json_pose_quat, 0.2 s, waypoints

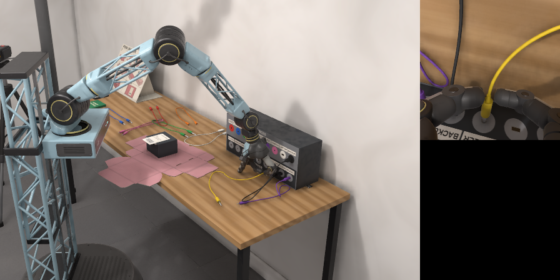R 870 32 38, 31 4 -95, -65 74 -17, 11, tips 0 -19 158, 30 120 161, 0 16 160, -30 125 157. Base. Camera 612 -1929 1112, 1 91 -42, 100 -1 0
{"arm": {"position": [0.870, 0.032, 0.038], "rotation": [0.153, -0.356, 0.921, -0.035], "gripper": 0.011, "thumb": [0.000, -0.019, 0.158], "index": [0.030, 0.120, 0.161], "middle": [0.000, 0.016, 0.160], "ring": [-0.030, 0.125, 0.157]}, "base": [0.000, 0.000, 0.000]}

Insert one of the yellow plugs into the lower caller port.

{"arm": {"gripper": 0.004, "thumb": [0.000, -0.016, 0.157], "index": [0.030, 0.125, 0.157], "middle": [0.000, 0.010, 0.160], "ring": [-0.030, 0.125, 0.156]}}
